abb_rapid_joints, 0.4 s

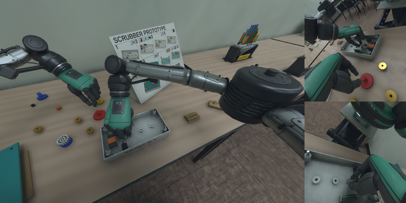R joints 107 3 -89 77 123 -100 -103, 416 83 35, -2 0 -100, -100 1 2, 0, tips 15 31 125, 17 50 125, 6 43 71, -10 41 63, -21 40 57. L joints 101 62 -76 89 128 -90 -76, 519 241 74, -8 -7 -99, 26 96 -9, 1, tips 15 -35 124, 16 -59 125, 6 -43 74, -10 -40 66, -21 -39 59. Torso joints 92. Base. Head 0 26. Camera 244 0 371, 69 0 -72, 0 -100 0
T_ROB_R: MoveAbsJ [107.1,3.4,-88.7,76.9,123.4,-100.0,-102.9], vmax, fine, tool0;
T_ROB_R: g_MoveTo 0.4;
T_ROB_R: Set_thumb [14.8,31.2,124.6];
T_ROB_R: Set_index [17.5,49.9,125.2];
T_ROB_R: Set_middle [6.2,43.3,71.2];
T_ROB_R: Set_ring [-9.5,40.8,63.4];
T_ROB_R: Set_little [-21.3,39.6,57.0];
T_ROB_L: MoveAbsJ [101.3,62.5,-76.0,88.9,127.7,-89.8,-76.2], vmax, fine, tool0;
T_ROB_L: g_MoveTo 1.4;
T_ROB_L: Set_thumb [14.9,-34.5,124.1];
T_ROB_L: Set_index [15.7,-58.7,125.1];
T_ROB_L: Set_middle [6.5,-43.1,73.7];
T_ROB_L: Set_ring [-9.9,-40.4,65.7];
T_ROB_L: Set_little [-21.0,-39.1,59.1];
Set_torso [91.5];
Set_base [0.0,0.0,0.0];
Set_head [0.0,25.6];

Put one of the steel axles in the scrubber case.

T_ROB_R: MoveAbsJ [109.2,17.1,-85.6,83.8,128.0,-100.5,-96.7], vmax, fine, tool0;
T_ROB_R: g_MoveTo 23.4;
T_ROB_R: Set_thumb [15.3,17.9,124.6];
T_ROB_R: Set_index [15.1,73.7,125.2];
T_ROB_R: Set_middle [6.2,43.3,73.2];
T_ROB_R: Set_ring [-9.5,40.8,64.9];
T_ROB_R: Set_little [-21.3,39.6,58.5];
T_ROB_L: MoveAbsJ [101.2,62.4,-76.0,88.8,127.7,-89.7,-76.3], vmax, fine, tool0;
T_ROB_L: g_MoveTo 1.3;
T_ROB_L: Set_thumb [14.8,-34.7,124.1];
T_ROB_L: Set_index [15.3,-58.7,125.1];
T_ROB_L: Set_middle [6.4,-43.0,73.0];
T_ROB_L: Set_ring [-10.0,-40.4,65.4];
T_ROB_L: Set_little [-21.4,-39.2,58.7];
Set_base [-0.1,-0.1,0.0];
